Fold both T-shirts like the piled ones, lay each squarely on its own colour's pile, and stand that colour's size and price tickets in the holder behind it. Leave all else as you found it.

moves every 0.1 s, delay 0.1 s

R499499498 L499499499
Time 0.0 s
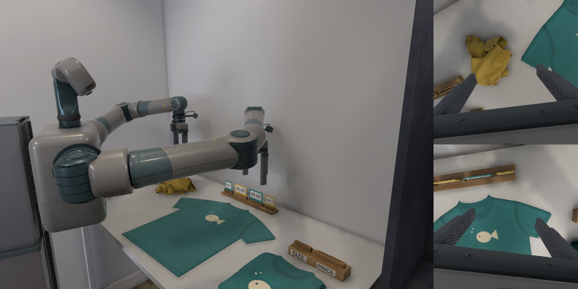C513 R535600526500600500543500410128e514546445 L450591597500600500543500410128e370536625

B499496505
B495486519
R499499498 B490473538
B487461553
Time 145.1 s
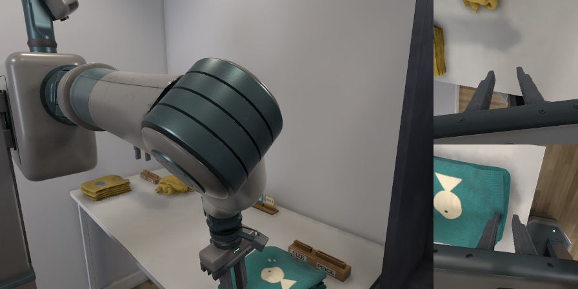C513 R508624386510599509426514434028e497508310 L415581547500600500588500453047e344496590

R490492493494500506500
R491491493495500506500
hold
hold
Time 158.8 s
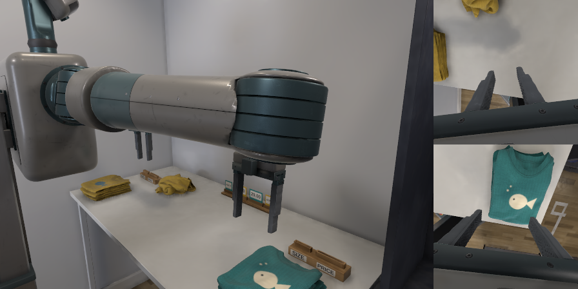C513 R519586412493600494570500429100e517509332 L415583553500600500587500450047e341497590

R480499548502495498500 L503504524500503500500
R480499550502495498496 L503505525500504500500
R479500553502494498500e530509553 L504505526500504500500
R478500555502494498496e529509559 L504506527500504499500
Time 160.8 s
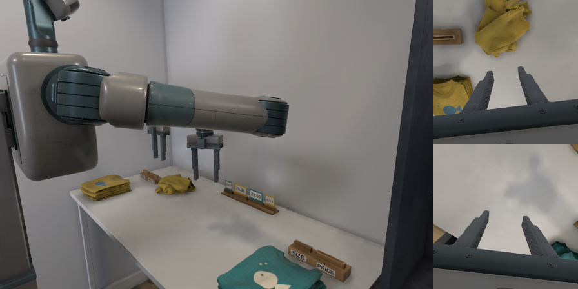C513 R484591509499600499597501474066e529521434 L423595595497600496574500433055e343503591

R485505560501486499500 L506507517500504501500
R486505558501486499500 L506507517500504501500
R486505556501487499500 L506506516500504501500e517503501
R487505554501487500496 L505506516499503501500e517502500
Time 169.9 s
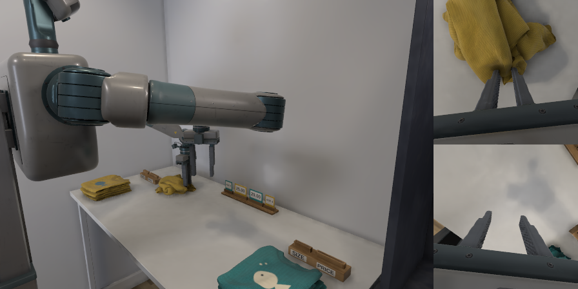C513 R483587505500600500597500477059e529518434 L455634606500600500547500588018e383525583

L500502499500500500491
L499502498
L499502498500500500503
hold
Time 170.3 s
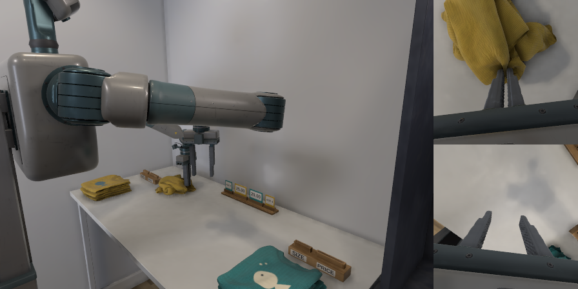C513 R483587505500600500597500477059e529518434 L456635606500600500547500588007e384526583

hold
hold
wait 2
L500498499500500500495
L500498499500500500495
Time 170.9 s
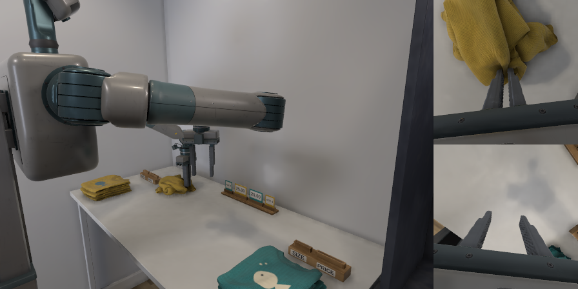C513 R483587505500600500597500477059e529518434 L455636606500600499547500588009e384527583

hold
L499499499
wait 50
L499493498
L499487498
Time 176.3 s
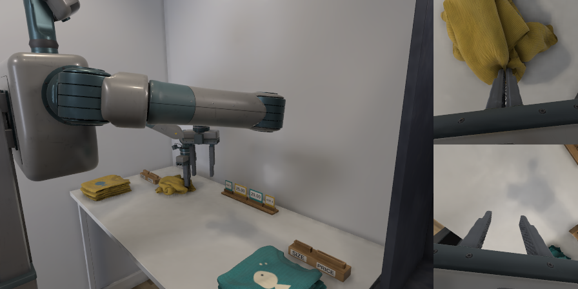C513 R483587505500600500597500477059e529518434 L455636606500600499547501588003e384526583

L499480498
L499476498501500500500
L499473498
L498471498
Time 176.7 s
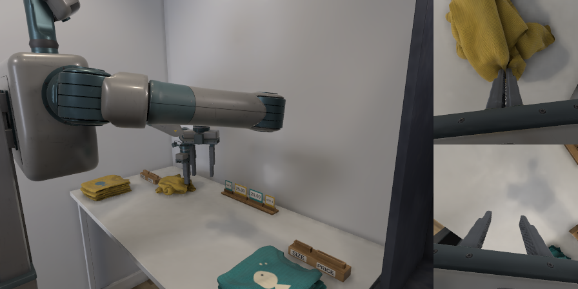C513 R483587505500600500597500477059e529518434 L455630606500600500547500588003e382522585

L498468498
L498466497e496479504
L498464496500501500500
L498462495500502500500
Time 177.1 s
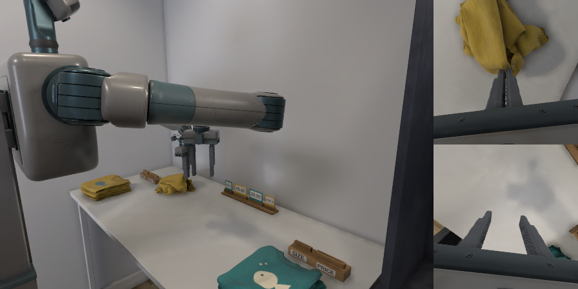C513 R483587505500600500597500477059e529518433 L455619605500600500547499588003e379516586

L497461494500502500500
L496460494500502500500
L496460494500502500500
L496460493500503500500
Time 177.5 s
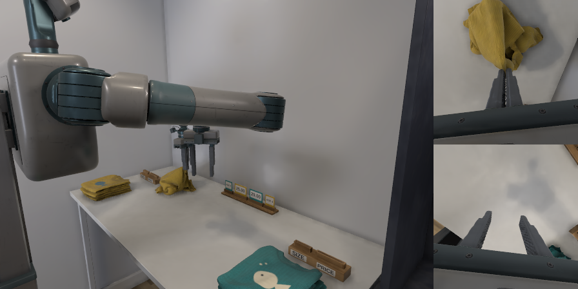C513 R483587505500600500597500477059e529518434 L454609604501600501549499587003e375508588

L496460493
L496460493500502500500
L496462493500502500500
L496463494500502501500
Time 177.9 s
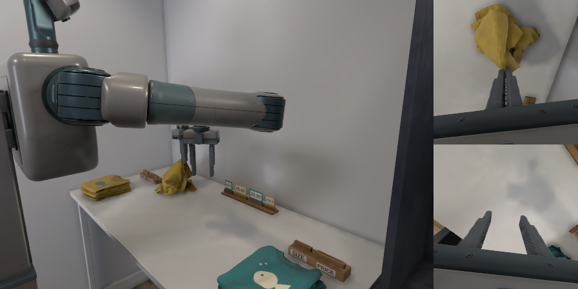C513 R483587505500600500597500477059e529518434 L453595602501600501551499586003e372502589

L496465494500502501500
L497467494500502501500e500482499
L497470494500502500500
L497473495500502500500
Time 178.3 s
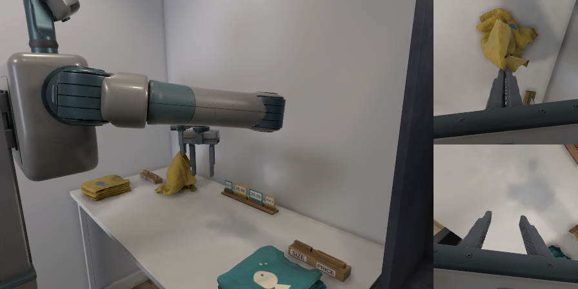C513 R483587505500600500597500477059e529518434 L452586601500600501553499585003e370496589

L498475496
L498479496
L498485496499501500500
L499491497
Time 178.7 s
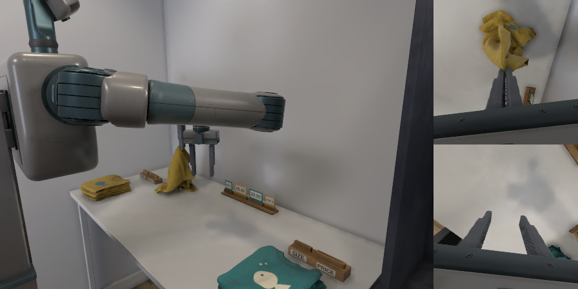C513 R483587505500600500597500477059e529518434 L452579600501600501554499584003e368493589

hold
hold
hold
hold
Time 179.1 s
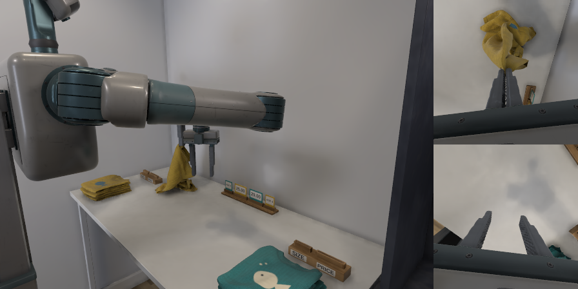C513 R483587505500600500597500477059e529518434 L452578599501600500555500584003e368493589

hold
hold
hold
hold
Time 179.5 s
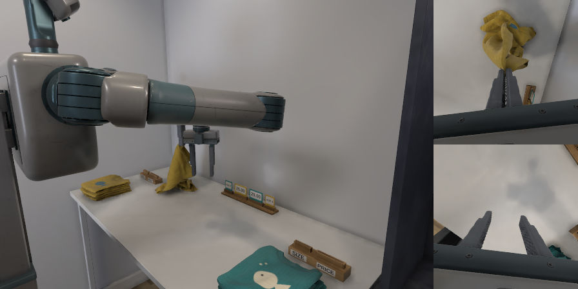C513 R483587505500600500597500477059e529518434 L452578599501600500555500584003e368493589

hold
hold
hold
hold
hold
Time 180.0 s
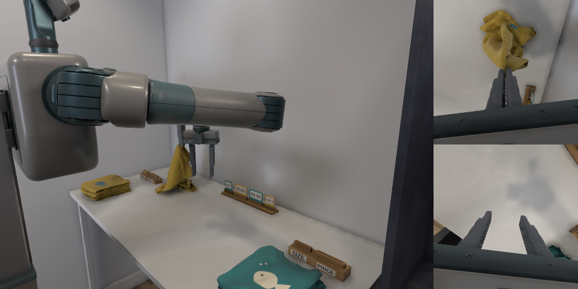C513 R483587505500600500597500477059e529518434 L452578599501600500555500584003e368493589

R500499498502502501500 L499494498
R501498499504503501500 L499489497501501500500
R501498499506504502500 L499483496
R502497499507505502503 L499479494
R502497498508506503500 L500475494500501500500
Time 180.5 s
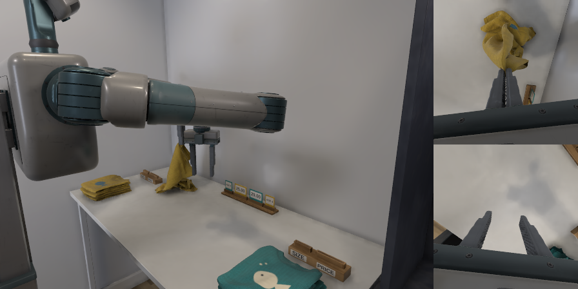C513 R484586505499600505596503474060e530519430 L451574599501600500555499583003e367491589

R502497498509506503500 L500473494
R502497499510507503500 L499471493500502501500
R503496499511508503500 L499469493
R503496499511508504500 L499467492500502501500
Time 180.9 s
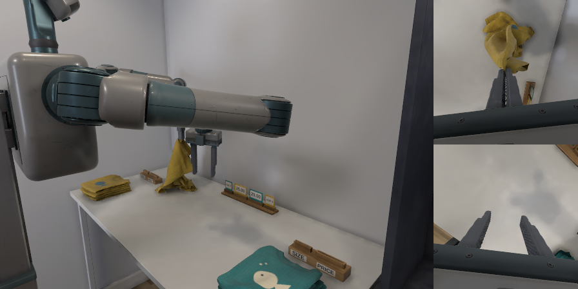C513 R484585505496599515594509467062e532521423 L452566597500600500557500582003e367487588

R504496499512509504503 L499465492500502500500
R504495500513509504500 L499462492500502500500e502481496
R504495500514510504503 L499460491500502500500
R505494499515510505500 L498458491
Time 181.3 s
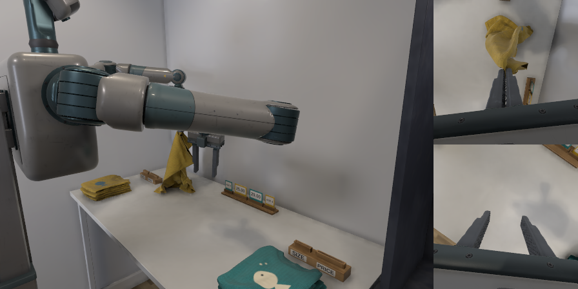C513 R486584505494596526591517461066e534524413 L451556595500600500558500581003e366481587

R505494499515510505500 L498458491500502500500
R505494499515511505500 L498456491500502500500
R505494500516511505503 L499456491500503501500
R505493500516511505500 L499455491
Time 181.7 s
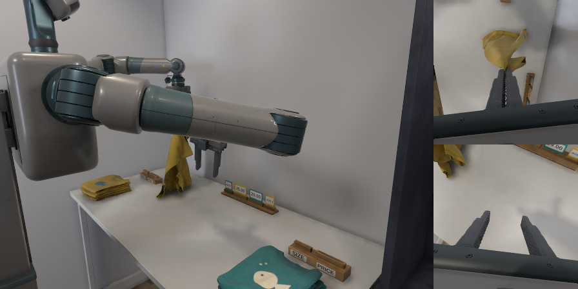C513 R488583505492589544583530454069e534528402 L451541593500600500560500580003e366475586

R505493500516511506500 L499455490500503501500
R504493501516510510500 L501458490500503500500e506480492
R502493502515508515503 L503462489500504500500
R502493503515507518500 L504465489500504500500
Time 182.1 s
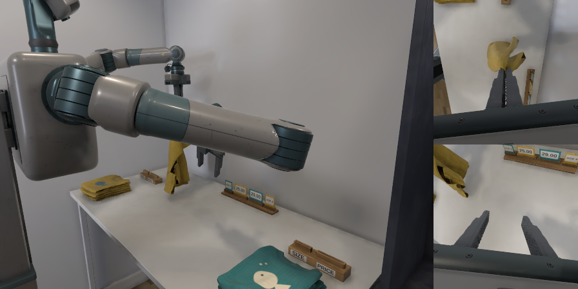C513 R489581506490581558576544451072e533534390 L452530590500600500562500578003e367469584

R502492503514506520500 L505467489500505500500
R502492503514506521500 L506468490500505500500
R501491503514505520503 L506469490501505500500
R501491503513505520500 L505470490500504500500
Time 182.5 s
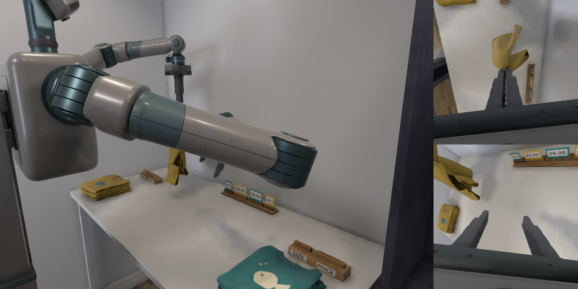C513 R490579507476567571558568455075e531538379 L454518587500600500567500575003e370464581

R502491503513505519500 L504471490500504500500
R502492503512505518500 L504471490500504500500
R502492503512505517500 L504472491500504500500
R502492503512505517500e493508485 L504474492500504500500
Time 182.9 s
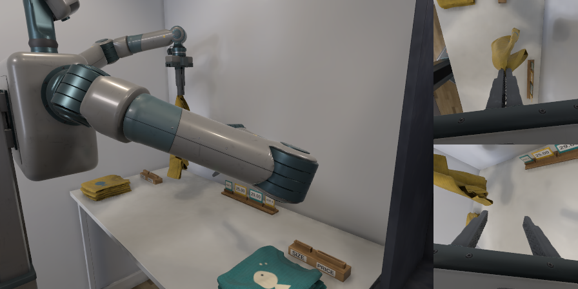C513 R490576508468552579540583462075e528541371 L456510584500600500570500572003e372460579

R502492503511505516503 L504476492500503500500
R502493502510505515500 L504477493501503500500e510487490
R502493502509504513500 L503479493501503500500
R501494501508503512500 L502480494500503500500
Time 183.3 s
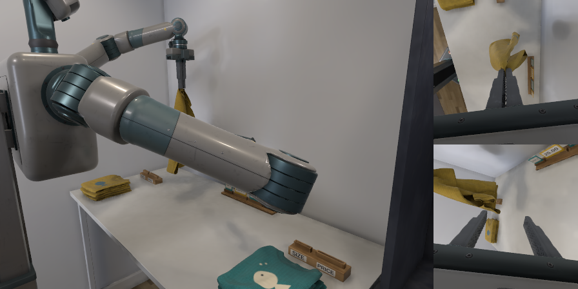C513 R491574509465539585525592469078e526544367 L457503583500600501572500569003e375456577

R501494501508503511500 L502483494500503500500
R501495501507503510500 L501484495
R501495502506503508500 L501487496500502500500
R500496501504502506500 L500490496
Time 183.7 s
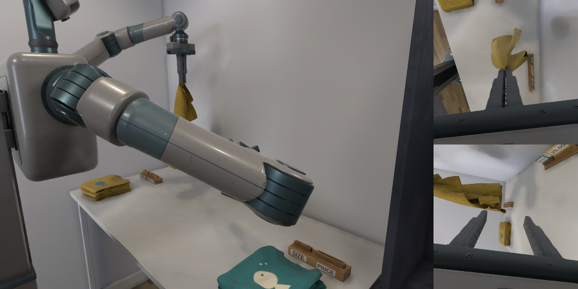C513 R492573509464528589513596475078e523548365 L458498581500600501574500567003e376454575

hold
L499497499
hold
hold
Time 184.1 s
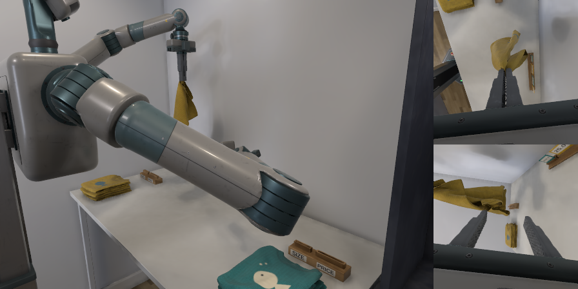C513 R492572510464524590508597478078e522550364 L459496580500600500575500567003e377453574

hold
hold
hold
R498499500 L498500500
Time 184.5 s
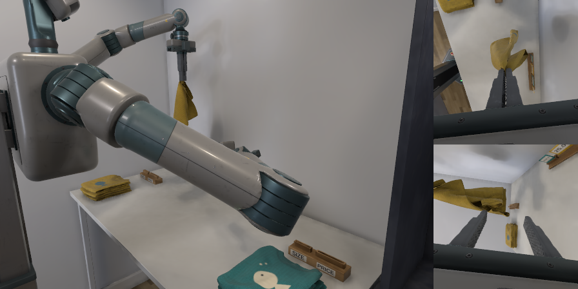C513 R492572510464524590508597478078e522550364 L459496580500600500575500567003e377453574

R497499500 L497500500
hold
hold
R498499500
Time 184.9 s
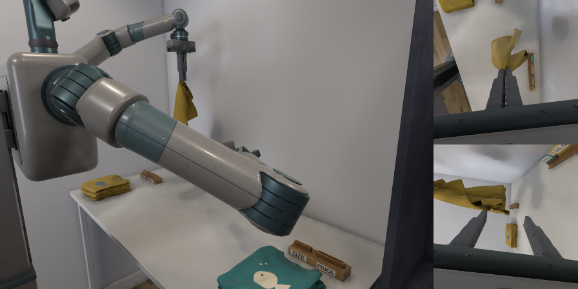C513 R492572510464524590508597478078e522550364 L459497580500600500575500567003e377454575

hold
hold
hold
hold
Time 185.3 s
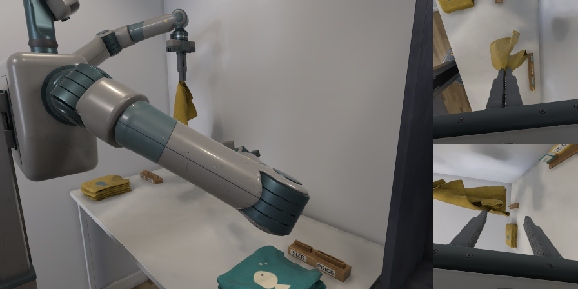C513 R492572510464524590508597478078e522550364 L458497580500600500575500567003e377454575

hold
hold
hold
hold
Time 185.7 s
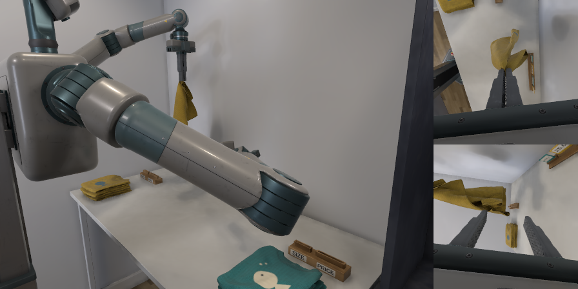C513 R492572510464524590508597478078e522550364 L458497581500600500575500567003e377454575

hold
hold
hold
hold
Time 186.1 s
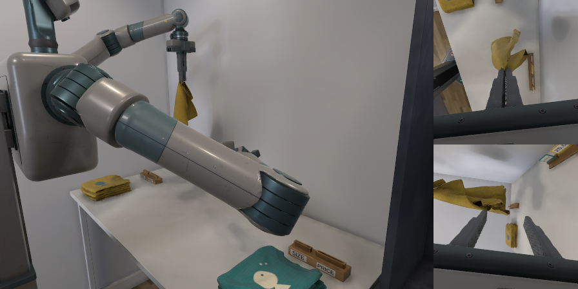C513 R492572510464524590508597478078e522550364 L458497580500600500575500567003e377454575

hold
hold
hold
hold
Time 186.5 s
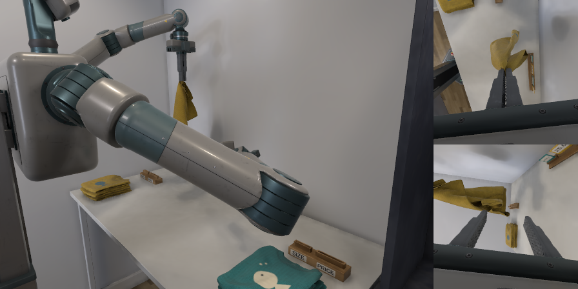C513 R492572510464524590508597478078e522550364 L458497580500600500575500567003e377454575

hold
hold
hold
hold
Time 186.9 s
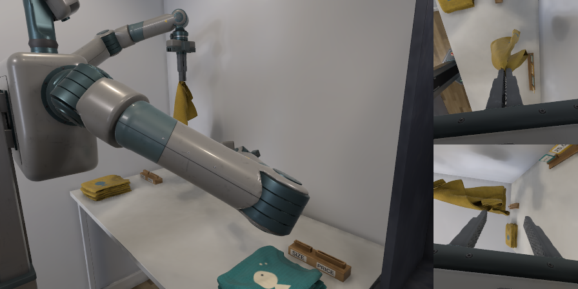C513 R492572510464524590508597478078e522550364 L458497580500600500575500567003e377454575

hold
hold
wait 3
R498497500499500501500 L499499499500501500500
R498496501499500502500 L499499499500503500500
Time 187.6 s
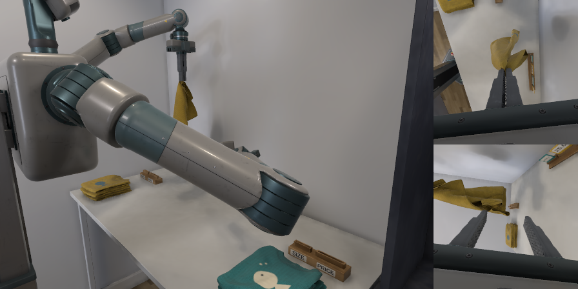C513 R492572510464524590508597478078e522550364 L458497580500600500575500567003e377454575

R498494501498501504500 L499499498500505500500
R498494502498501505500 L499500498500507500500
R498492502497502506500 L499500497500508500500
R498491502497502507497 L500500496500510500500
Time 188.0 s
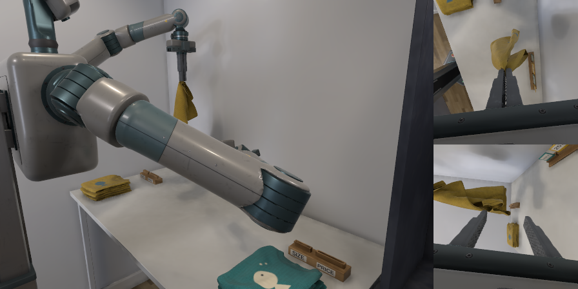C513 R492571510463524590504597476078e523548365 L459497580500600500578500562003e377454575

R498489503496502509500 L500499496500511500500
R497488503496502510500 L500499495500512500500e503497497
R497487504495502511500 L500499495500514500500e502497497
R496486504495502512500 L500499495500515499500e503498498
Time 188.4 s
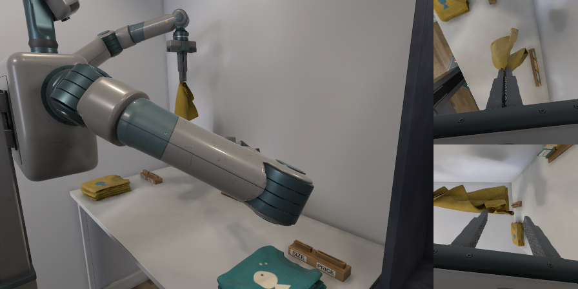C513 R492568511463525590494596471075e525545367 L459497579500600500585500553003e377453574

R497486504494503512500 L500500495500516500500e504501499
R497485504494503513496 L500500494500517500500
R497484505493503514500e509483509 L501500494500519500500
R496483505493503515494 L501501493500520500500
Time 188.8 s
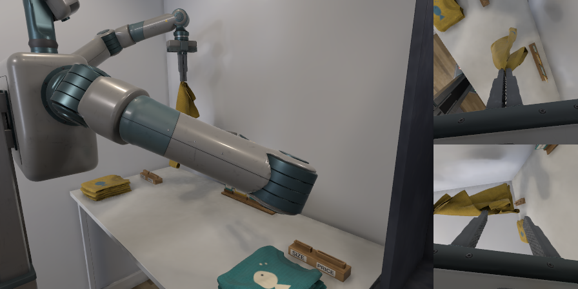C513 R491564513462526589481592465071e528541369 L460497578500600500593500537003e378454574

R496482505493504516500 L501500493500521500500
R496481506493504517500 L501500493499521500500e505501498
R496480506492504517500 L501500493499521500500e505500498
R496480506492504517495 L501500493500522500500e505500498
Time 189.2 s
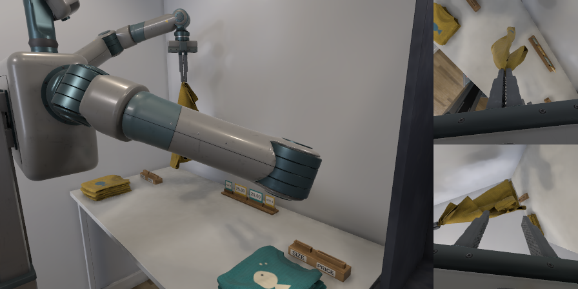C513 R490559515461527588464584459069e530535371 L461498576500600500599500515003e379454574

R496480506492504517500 L501500493500523500500
R495480506492504518500 L501500493500523500500
R494480508492504518500 L501500493500523500500
R492480510491504518496 L501500492500523500500e505501498
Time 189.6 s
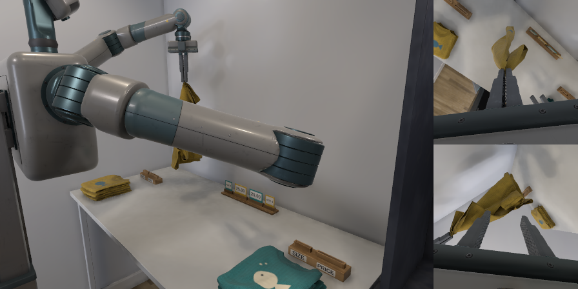C513 R489553517460527587447571453064e532531374 L462498574500600500600500491003e380455574

R491480512491504518500 L501500492500523500500e505499497
R490479513492504517500 L501500492500523500500e505500497
R490480512492505517500 L501500493500522500500e506503499
R491481512492505517496 L501500493500522500500e506504500
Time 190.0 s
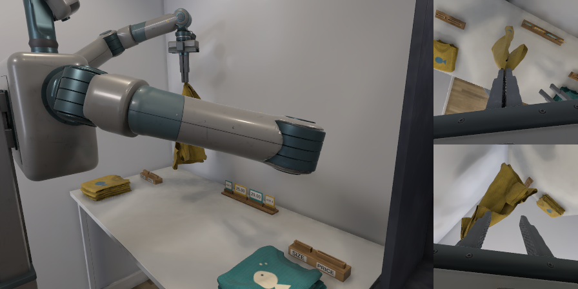C513 R487546521458528586431552449060e534526380 L463498571500600500593500463003e380454574

R491481512492505517500 L501500493500521500500e506502499
R491482512492504516500 L501500493500521500500e505500498
R491482511493504515500 L501500494499520500500e505500498
R491483510493504514497 L501500494499519500500e505501498
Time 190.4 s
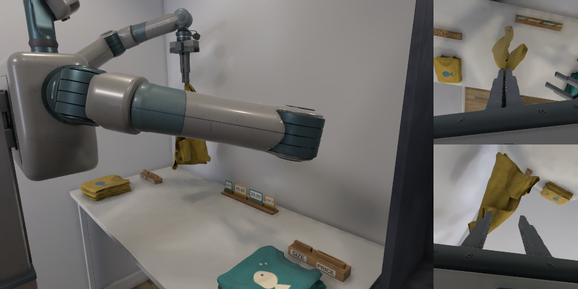C513 R485541524457529586422537449056e536521385 L463499570500600500584500445003e381454574

R491484510493504514500 L500500494500518500500
R492485509494503513500e503489515 L500500494500517500500
R493486509494503512500e503490513 L500500494500516500500
R493487508495503511500e502492513 L500500495500514500500
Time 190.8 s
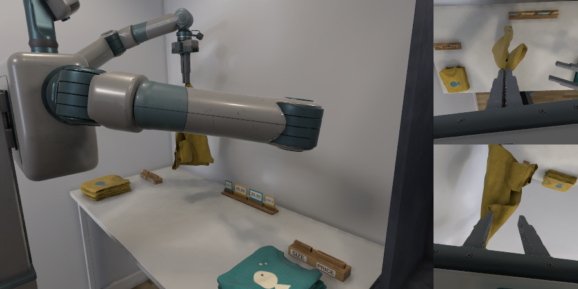C513 R482536527456529585415519450053e536517389 L464499568500600500570500428003e382455573

R493488507495503510500e502493511 L500500495500513500500
R494489506496502509497e501494512 L500499496500512500500
R495490505496502508500e501495510 L500499496500511500500
R495492505497502507500 L500499497500509499500
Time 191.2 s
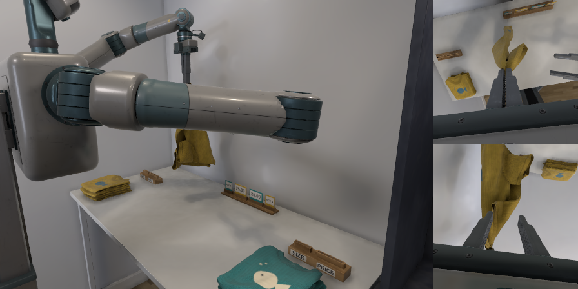C513 R481533530455529585413508451050e537515392 L465499567500600499561500420003e383455573

R495493504497502506500 L500499497500507499500
R496494503498501504500 L499499498500506499500
L499499498500504500500
R498498500499500501500
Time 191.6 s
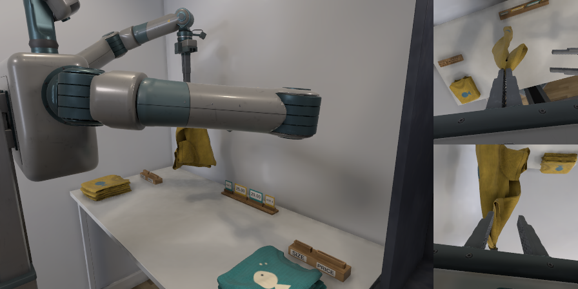C513 R480531531455529584412501453050e537514393 L465499566500600499554499416003e383456574

R498499500
hold
hold
hold
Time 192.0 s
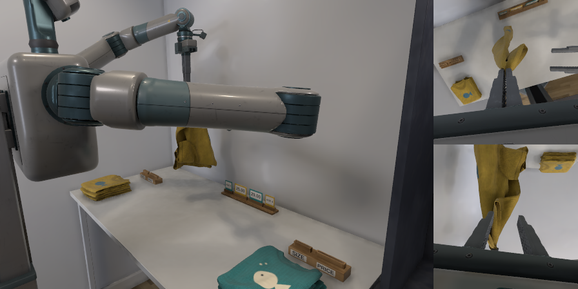C513 R480531531455530584412500453050e537514394 L465499566500600499553500415003e383456574

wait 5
R498500503
R498501507500500500497
R498503513
R498504517
